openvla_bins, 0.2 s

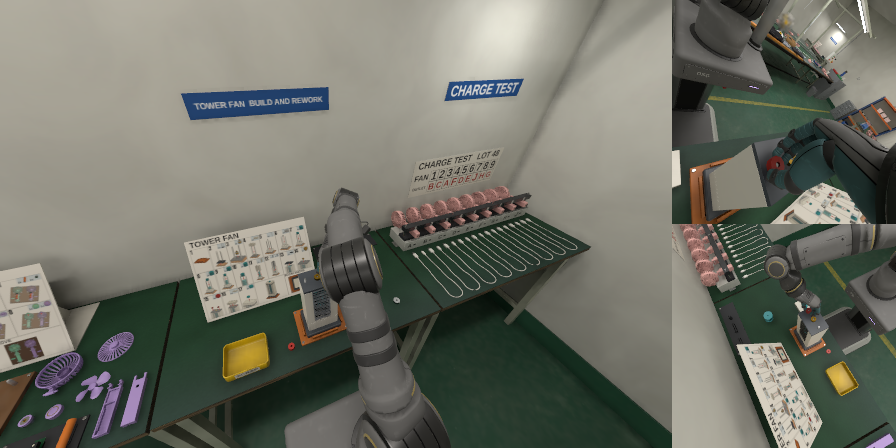R -22 141 676, 0 80 60, -57 50 -66, 14, tips 12 25 104, 20 51 105, 5 51 105. Base. Camera 775, 0 -80 -60

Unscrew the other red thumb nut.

128 128 128 128 129 129 0 129 126 129 128 129 128 128 130 129 128 128 128
